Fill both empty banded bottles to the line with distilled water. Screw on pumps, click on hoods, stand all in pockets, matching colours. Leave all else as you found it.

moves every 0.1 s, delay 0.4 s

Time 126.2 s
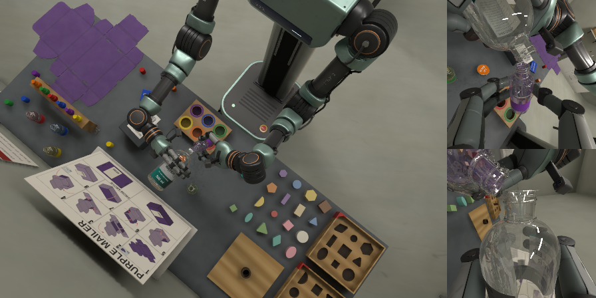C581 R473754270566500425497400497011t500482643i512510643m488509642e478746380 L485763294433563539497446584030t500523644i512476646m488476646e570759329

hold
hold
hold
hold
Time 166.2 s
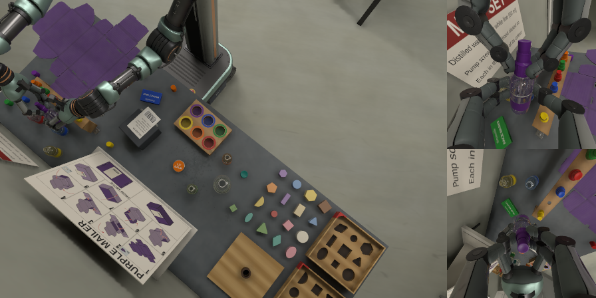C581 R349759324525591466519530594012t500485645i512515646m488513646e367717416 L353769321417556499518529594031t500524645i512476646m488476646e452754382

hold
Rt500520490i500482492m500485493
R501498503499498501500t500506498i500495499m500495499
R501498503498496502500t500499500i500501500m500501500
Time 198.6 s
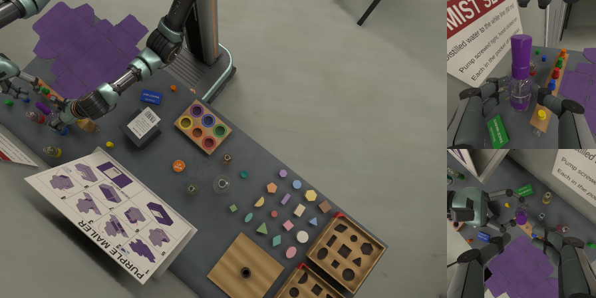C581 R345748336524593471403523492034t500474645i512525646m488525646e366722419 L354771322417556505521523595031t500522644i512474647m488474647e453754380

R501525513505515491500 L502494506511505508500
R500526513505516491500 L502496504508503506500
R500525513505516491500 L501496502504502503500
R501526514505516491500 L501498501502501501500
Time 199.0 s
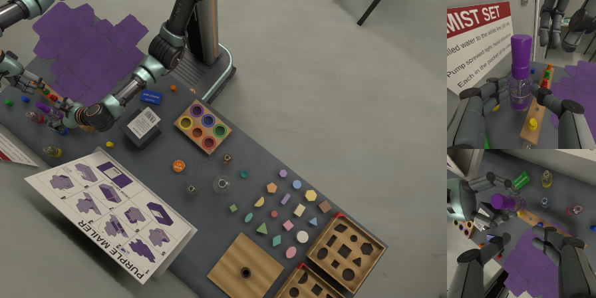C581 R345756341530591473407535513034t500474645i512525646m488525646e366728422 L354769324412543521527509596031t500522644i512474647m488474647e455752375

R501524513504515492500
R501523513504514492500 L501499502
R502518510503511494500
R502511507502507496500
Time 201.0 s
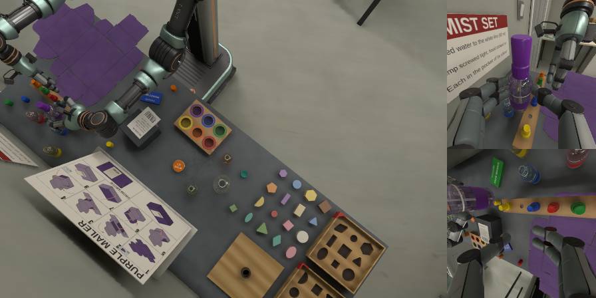C581 R346777350540587470432550554034t500474645i512525646m488525646e366743433 L354768325410534529531501595031t500522644i512474647m488474647e456750371

B481525500
B474532500
B468540499
B465545499
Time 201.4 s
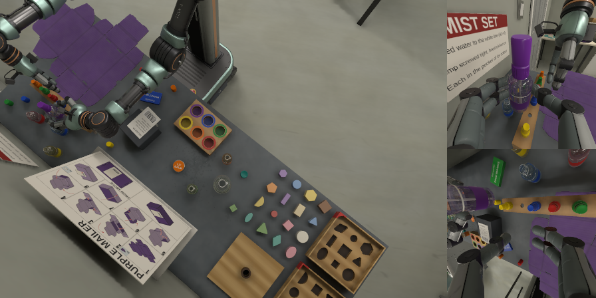C581 R348777350540586470432550554034t500474645i512525646m488525646e370743433 L357768325411534529531501595031t500522644i512474647m488474647e460750371

B461550499
B459552500
B456555500
B455557500
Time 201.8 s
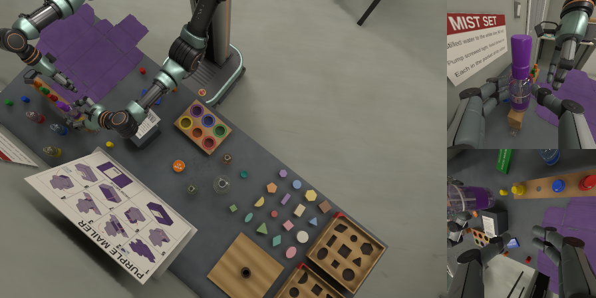C581 R369777351540587470432550554034t500474645i512525646m488525646e390743434 L377768325411534529531501595031t500522644i512474647m488474647e479750372

B455558499
B456557499
B459552500
B462548500
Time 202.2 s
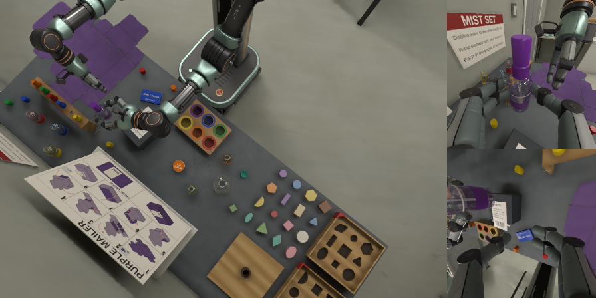C581 R397777351540587470432550554034t500474645i512525646m488525646e418743434 L405768325411534529531501595031t500522644i512474647m488474647e507750372

B465543500
B470538499
B475532500
B482524500
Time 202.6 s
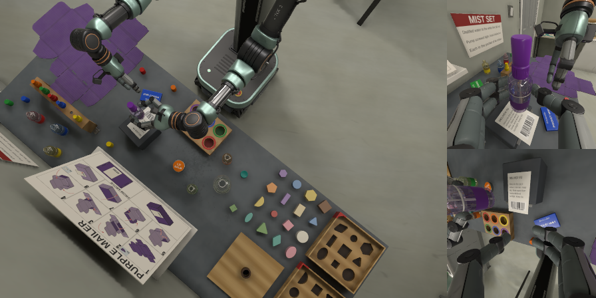C581 R426777351539587470432550554034t500474645i512525646m488525646e446742434 L435768325410534529531501595031t500522644i512474647m488474647e535750372

B487516500
hold
hold
hold
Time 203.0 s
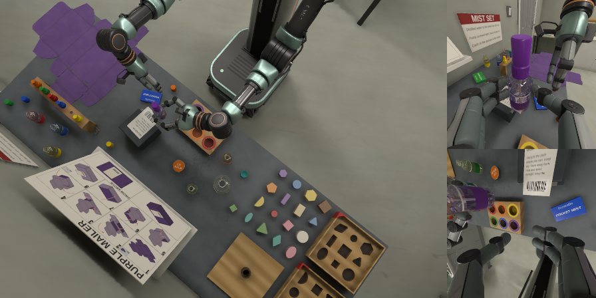C581 R443777351539587470432550554034t500474645i512525646m488525646e463742434 L452767325410534529531501595031t500522644i512474647m488474647e552750372

hold
hold
hold
hold
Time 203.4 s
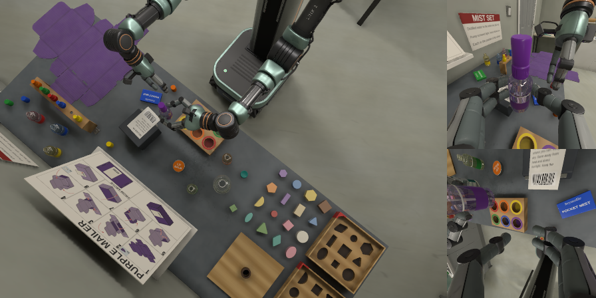C581 R445777351539587470432550554034t500474645i512525646m488525646e465742434 L453768325411534529531501595031t500522644i512474647m488474647e554750372

hold
hold
hold
hold
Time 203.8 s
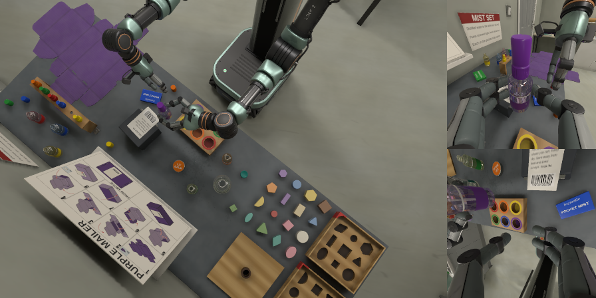C581 R445777351539587470432550554034t500474645i512525646m488525646e465743434 L453768326411534529531501595031t500522644i512474647m488474647e555750372

hold
hold
hold
hold
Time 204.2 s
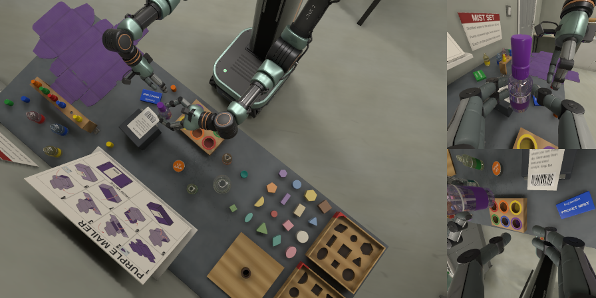C581 R444777351540587470432550554034t500474645i512525646m488525646e465743434 L453768326411534529531501595031t500522644i512474647m488474647e555750372

R500502501 L501505503
R500506501 L501513504
R500512501 L502528507501499500500
R500515501 L503538510502499501500
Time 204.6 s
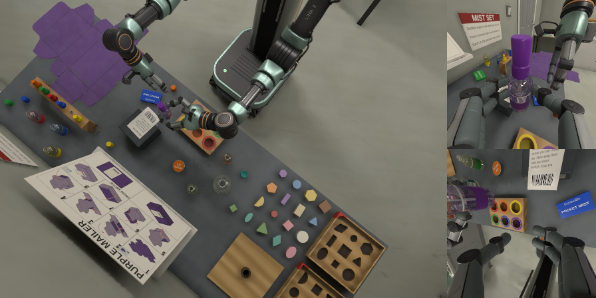C581 R444777351539587470432550554034t500474645i512525646m488525646e465743434 L453768326411534529531501595031t500522644i512474647m488474647e555750372

R500514501 L505548513502498501500
R500509501 L504551515502498501500
L502550520501498500500
R501500502 L499546526
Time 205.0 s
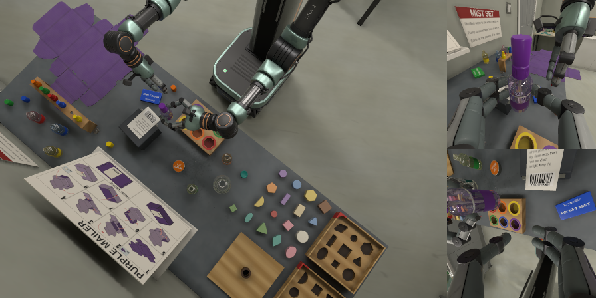C581 R444781351540587470432550554034t500474645i512525646m488525646e465743435 L453778328410533529531500595031t500522644i512474647m488474647e555752374

L495538532498501499500
R501499501 L491529534497502499500
R501499501499499500500 L492518528498502499500
L496511520
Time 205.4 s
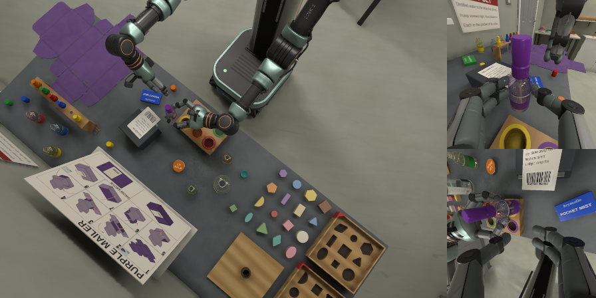C581 R444784351540587470432550554034t500474645i512525646m488525646e465744435 L454799335409532527528498596031t500522644i512474647m488474647e555754378

L499504509499501500500
hold
hold
hold
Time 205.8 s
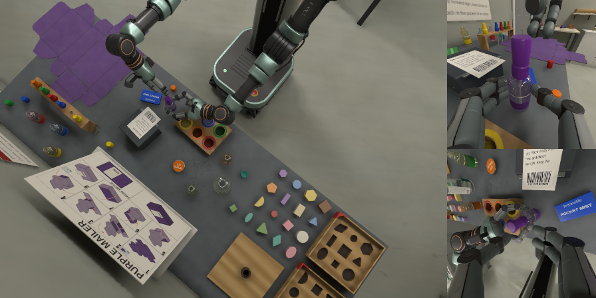C581 R444784351540586469432550553034t500474645i512525646m488525646e465744435 L451809346410534529531500595031t500522644i512474647m488474647e553756383

hold
hold
hold
hold
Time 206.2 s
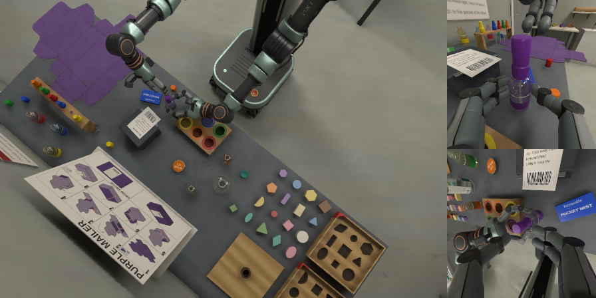C581 R444784351540586469432550553034t500474645i512525646m488525646e465744435 L451809347410534529531501595031t500522644i512474647m488474647e553755383

L501498501
hold
L502498501
L502498501
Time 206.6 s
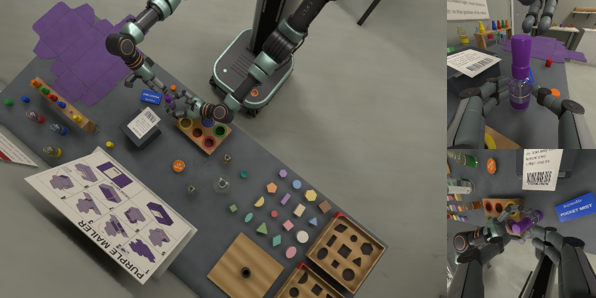C581 R444784351540586469432550553034t500474645i512525646m488525646e465744435 L450809347411534529531501595031t500522644i512474647m488474647e553755383

hold
hold
hold
hold
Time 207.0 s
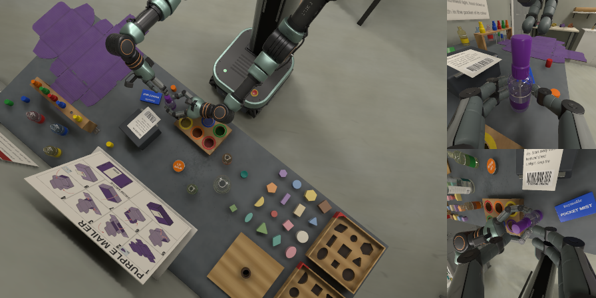C581 R444784351540586469432550553034t500474645i512525646m488525646e465744435 L451809347410534529531501595031t500522644i512474647m488474647e553756383

hold
hold
hold
hold
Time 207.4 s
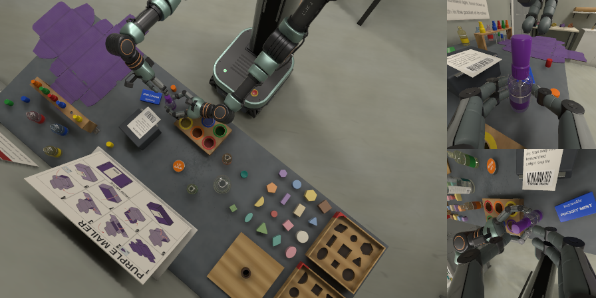C581 R444784351540586469432550553034t500474645i512525646m488525646e465744435 L451809347410534529531501595031t500522644i512474647m488474647e553756383

hold
hold
hold
L500500502499500499500
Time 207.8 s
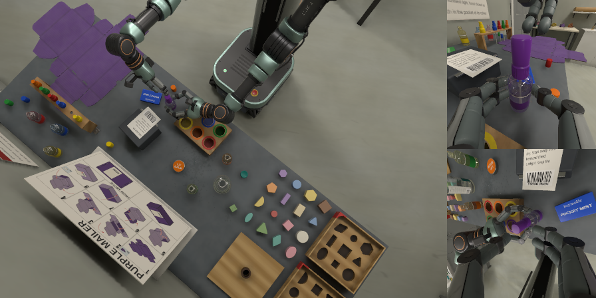C581 R444784351540586469432550553034t500474645i512525646m488525646e465744435 L451809347410534529531501595031t500522644i512474647m488474647e553756383

L500501502
L500502502499500499500
L501503501499500499500
L501504501
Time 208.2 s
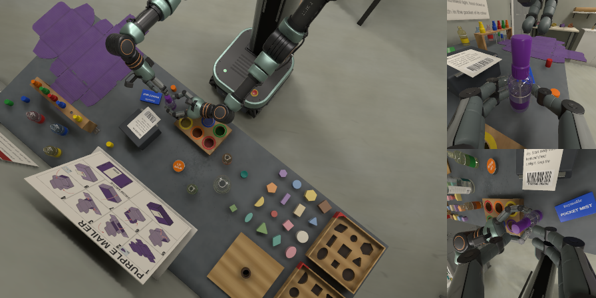C581 R444784351540586469432550553034t500474645i512525646m488525646e465744435 L451809347411534529531501595031t500522644i512474647m488474647e553756383

L501504501499500500500
L501504501
L501498501
hold
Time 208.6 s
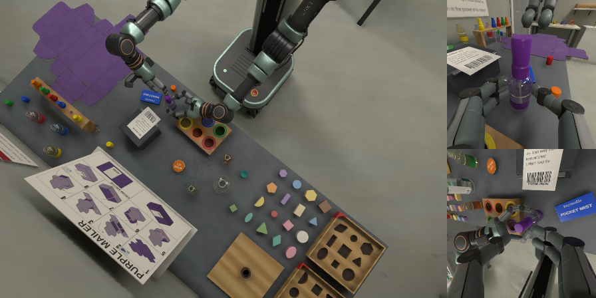C581 R444784351540586469432550553034t500474645i512525646m488525646e465744435 L450811347411536529531502595031t500522644i512474647m488474647e552755383

hold
hold
hold
hold
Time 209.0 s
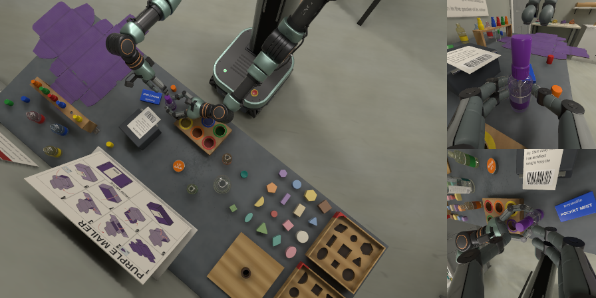C581 R444784351540586469432550553034t500474645i512525646m488525646e465744435 L451812347411536528531503595031t500522644i512474647m488474647e552755382

hold
hold
R501504501
R500509501
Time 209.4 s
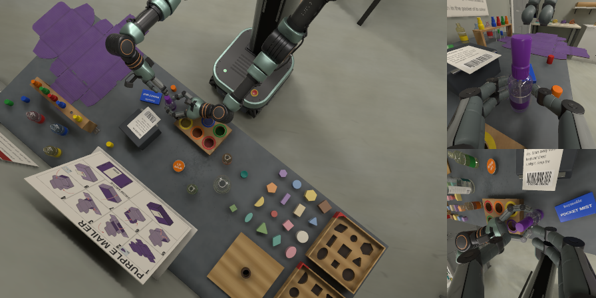C581 R444784351540586469432550553034t500474645i512525646m488525646e465744435 L450812347411536528531502595031t500522644i512474647m488474647e552755382

R500512501
R500511501
R501510501
R501508501
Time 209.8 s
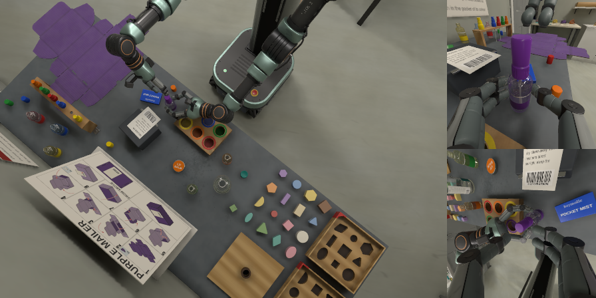C581 R444786351540586469432550553034t500474645i512525646m488525646e465744435 L450812347411536528531502595031t500522644i512474647m488474647e552755382

R501507501
R500505501
R501503501
hold
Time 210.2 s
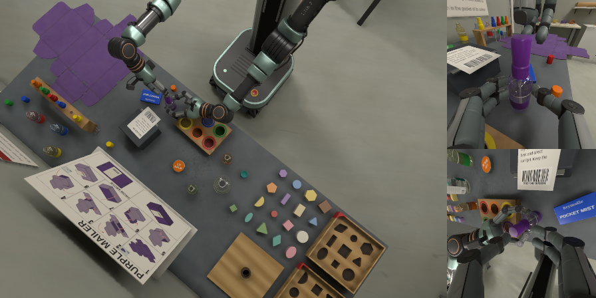C581 R444791351540586469432550553034t500474645i512525646m488525646e465744436 L450812347411536528531502595031t500522644i512474647m488474647e552755382

hold
hold
hold
R500501502
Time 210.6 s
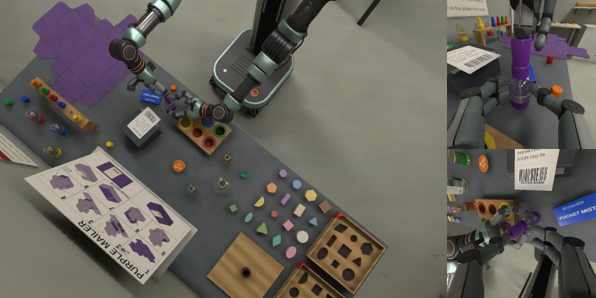C581 R444793351540586469432550553034t500474645i512525646m488525646e465744436 L450812347411536528531502595031t500522644i512474647m488474647e552755382

R500503502t500500501
R500506502
R500508502
R499510503t500503500
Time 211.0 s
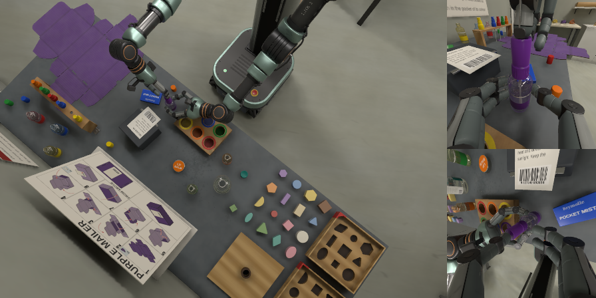C581 R444793351540586469432550553034t500474645i512525646m488525646e465744436 L450812347411536528531502595031t500522644i512474647m488474647e552755382

R499512503
R499514504t500506499
R500515504t500508499
R500516504t500510499
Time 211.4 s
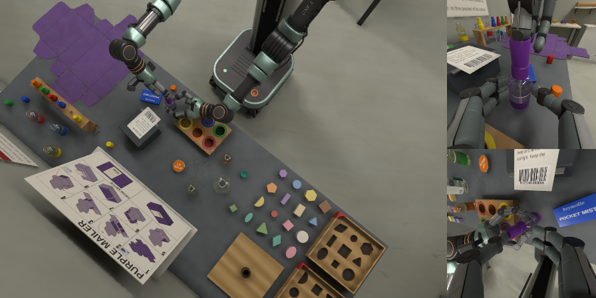C581 R444793351540586468432551553038t500470646i512525646m488525646e465744436 L450812347411536528531503595031t500522644i512474647m488474647e552755382

R500517503t500512499
R500518503t500514499
R500519504t500516498
Rt500518498
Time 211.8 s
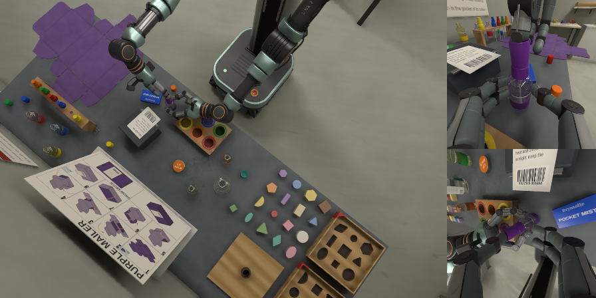C581 R443795351541585467432553551041t500466646i512525646m488525646e463744436 L451812347411536528531503595031t500522644i512474647m488474647e551754382

Rt500520498 L500499501500500500500
Rt500521497
Rt500523497
Rt500524496
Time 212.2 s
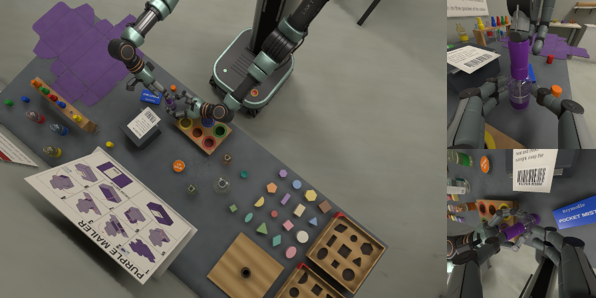C581 R443795351542584466433554551042t500466646i512525646m488525646e463743436 L451812347411536528531503595031t500521644i512473647m488474647e551754381

Rt500525496
Rt500525495
R501517504t500526495
R501514503t500527494
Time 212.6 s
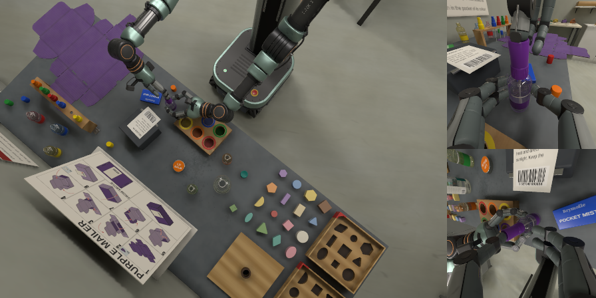C581 R443795351542584466433554550041t500467646i512525646m488525646e463743436 L451812347411536528531503595031t500521644i512473647m488474647e551754382

R502509502t500527494
R502504502
R502499502t500523493
R502496502t500519494
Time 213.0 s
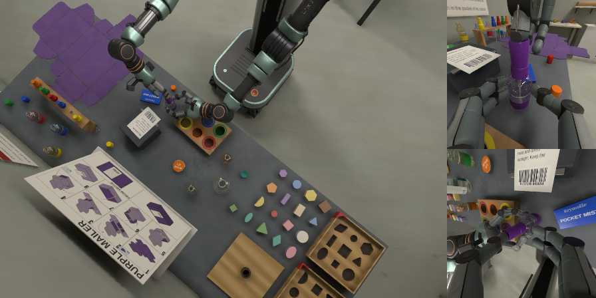C581 R443794351543584466433554550037t500471646i512525646m488525646e463743436 L451812347411536528531503595031t500521644i512473647m488474647e551754382

R502493501t500514495
R502491500t500507497
R503491500t500496501
Rt500484504
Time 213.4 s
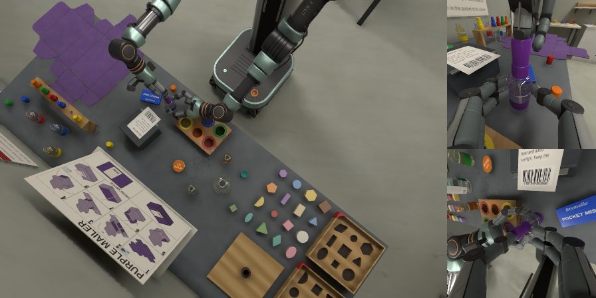C581 R444792350541585468433552552021t500487643i512525646m488525646e465744435 L450811347411536528531502595031t500522644i512474647m488474647e551755382

Rt500482504
hold
Rt500493501
Rt500497501
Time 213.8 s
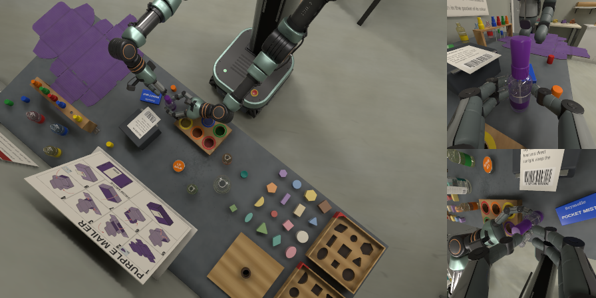C581 R445789350540586469432550553020t500488643i512525646m488525646e466744435 L450812347411536528531502595031t500522644i512474647m488474647e552755383

hold
hold
hold
R499493502
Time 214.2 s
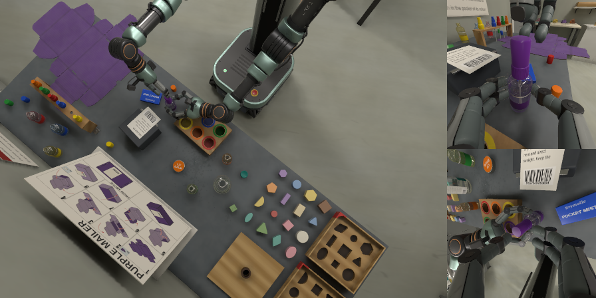C581 R445789350540586469432550553033t500475645i512525646m488525646e466744435 L450812347411536528531502595031t500522644i512474647m488474647e552755383

R497485503 L501497501
R493471506500498501500 L501492501
R489463510499494502500 L502485501
R482472515497480508500 L508474500
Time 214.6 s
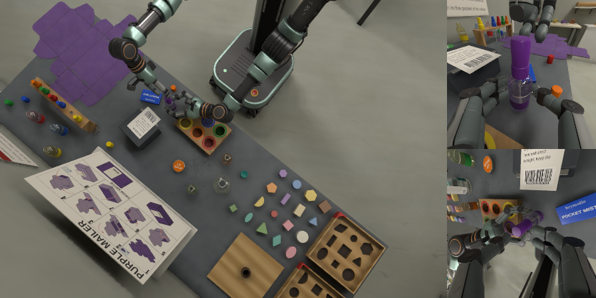C581 R445789350540586469432550553034t500474646i512525646m488525646e466744435 L450812347411536528531502595031t500522644i512474647m488474647e552755383

R476488519496466515500 L517467498501501501500
R471498520496457518500 L531466493501501502500
R471502519496455518500 L542472490501501502500
R471504519496453518500 L549486489500501500500
